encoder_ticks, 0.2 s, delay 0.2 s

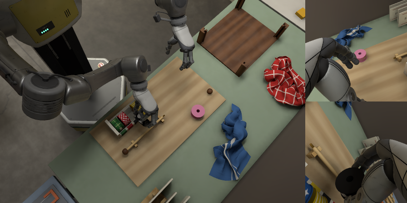R joints 102 20 -110 107 59 -87 105, 612 13 114, 4 -47 -88, 100 2 3, 53, tips 13 15 134, 25 85 135, 7 84 135, -11 47 60. L joints 94 93 -119 138 31 -32 105, 538 271 184, 0 -34 -94, -100 1 0, 78, tips 11 -4 134, 26 -97 135, 7 -98 135, -11 -44 71. Torso joints 754. Base. Camera 849 -164 1093, -25 24 -94, 69 72 0
3204,2278,796,3264,2724,1053,3242,53,13,15,134,25,85,135,7,84,135,-11,47,60,3115,3101,693,3614,2395,1687,3238,78,11,-4,134,26,-97,135,7,-98,135,-11,-44,71,754,0,0,2048

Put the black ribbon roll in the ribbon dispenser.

3241,2202,784,3302,2816,925,3282,39,13,30,133,25,77,134,7,76,133,-11,47,60,3114,3100,693,3612,2397,1689,3238,77,11,-4,134,26,-97,135,7,-98,135,-11,-44,71,755,0,0,2048
